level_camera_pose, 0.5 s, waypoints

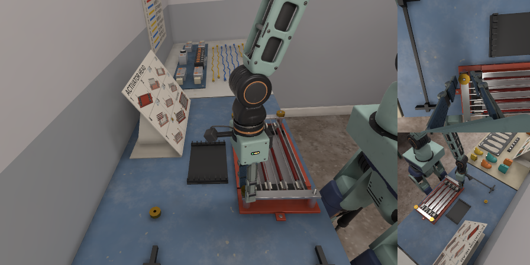R 85 480 426, 2 100 -1, -15 1 99, 40. Base. Camera 564, -5 57 82, 100 8 0
R521620356502600499485501599040 B500500500

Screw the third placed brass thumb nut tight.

R521620357502600499405502532040
